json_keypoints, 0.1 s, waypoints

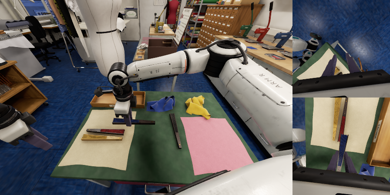R 435 -25 882, 0 0 -100, 94 -34 0, 24. L 438 334 875, 0 0 -100, 80 60 0, 39. Base. Head -17 43. Camera 149 -25 1298, 70 -22 -68, -30 -95 0
{"right": {"points": [435.6, -25.0, 1001.7, 414.4, -17.8, 881.8, 455.6, -32.6, 881.6]}, "left": {"points": [437.6, 334.5, 994.9, 461.5, 351.7, 874.9, 414.5, 316.5, 874.9]}, "base": [0.0, 0.0, 0.000], "head": [-0.301, 0.752]}

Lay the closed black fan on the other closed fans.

{"right": {"points": [433.4, 38.5, 991.7, 419.6, 43.1, 871.6, 447.8, 33.0, 871.7]}, "left": {"points": [432.3, 351.0, 994.9, 451.1, 373.3, 874.8, 414.2, 327.6, 875.0]}, "base": [-0.1, 0.0, 0.000], "head": [-0.308, 0.760]}
